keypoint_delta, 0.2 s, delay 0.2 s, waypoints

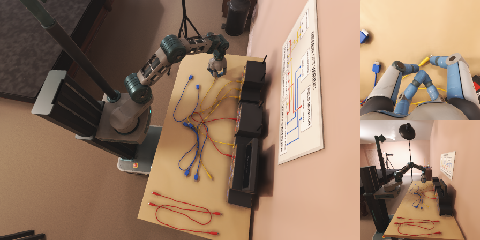R 139 1016 730, -1 100 -2, 92 0 -39, 13, tips 0 -16 157, 45 0 157, 0 16 157, 8 0 143. Base. Camera 1064, -9 92 38, 100 10 0

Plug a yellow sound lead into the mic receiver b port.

R499523501504499500495499503t500500500i500500500m500500500r500500500 B500500499
